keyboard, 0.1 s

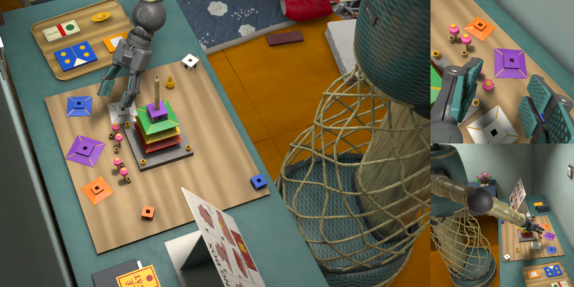R -174 1325 1015, -36 73 -58, -85 0 53, 58. Camera 1478, 6 83 55, 100 -7 0

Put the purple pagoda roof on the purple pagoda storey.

> a15 f11 s14 q3
